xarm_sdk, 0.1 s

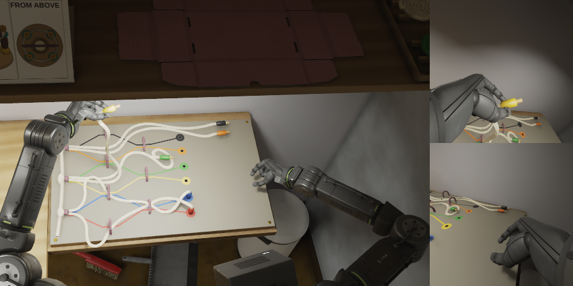R 534 -247 52, 7 57 -82, 99 -13 0, 13, tips 13 22 105, 13 57 106, 6 36 62, -8 33 55, -18 33 50. L 648 177 347, 9 -83 -55, -99 -11 -1, 5, tips 13 -27 104, 13 -51 106, 6 -37 57, -8 -35 50, -18 -34 45. Base. Camera -134 275 1385, 50 -27 -82, -28 -95 14
right.set_servo_cartesian([534.2, -247.2, 52.2, -179.9, -35.1, 82.4])
right.set_gripper_position(133)
right.move_thumb(12.8, 21.7, 104.7)
right.move_index(13.0, 57.4, 105.9)
right.move_middle(5.6, 36.3, 62.2)
right.move_ring(-8.5, 33.4, 55.2)
right.move_little(-18.0, 32.8, 50.3)
left.set_servo_cartesian([647.8, 176.5, 347.3, -179.4, -56.7, -84.4])
left.set_gripper_position(50)
left.move_thumb(12.8, -26.7, 104.3)
left.move_index(13.4, -51.3, 105.9)
left.move_middle(5.7, -36.8, 56.8)
left.move_ring(-8.4, -34.5, 50.0)
left.move_little(-17.8, -33.8, 45.3)
base.move(0.0, 0.0, 0.0)

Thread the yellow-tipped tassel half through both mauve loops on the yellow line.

right.set_servo_cartesian([534.3, -247.3, 52.2, -179.9, -35.1, 82.4])
right.set_gripper_position(139)
right.move_thumb(13.0, 21.6, 104.6)
right.move_index(13.0, 57.3, 105.9)
right.move_middle(5.5, 36.4, 62.4)
right.move_ring(-8.5, 33.4, 55.1)
right.move_little(-17.8, 32.8, 50.5)
left.set_servo_cartesian([640.9, 248.3, 351.6, -180.4, -56.7, -75.0])
left.set_gripper_position(0)
left.move_thumb(14.1, -33.3, 102.8)
left.move_index(14.4, -45.3, 103.9)
left.move_middle(5.7, -36.8, 56.9)
left.move_ring(-8.5, -34.7, 50.6)
left.move_little(-17.4, -33.8, 45.2)
